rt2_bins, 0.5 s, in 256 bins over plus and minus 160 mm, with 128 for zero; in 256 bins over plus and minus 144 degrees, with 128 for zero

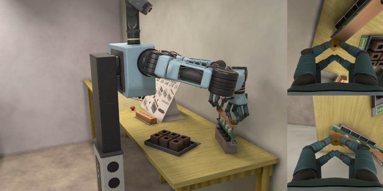R 467 -252 178, 0 0 -100, -10 100 0, 18, tips 18 -15 130, 19 19 131, -19 4 126, -19 -5 126. L 524 -9 178, 0 0 -100, -91 -42 0, 18, tips 19 17 130, 19 -17 130, -19 -6 126, -19 4 126. Base. Camera -352 -1272 622, 32 92 -24, 94 -34 -4

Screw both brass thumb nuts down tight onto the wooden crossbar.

0 128 123 128 128 128 113 248 128 128 128 128 128 128 128 128 128 128 128 128 136 129 128 128 128 102 247 128 128 128 128 128 128 128 128 128 128 128 128 128 128 128
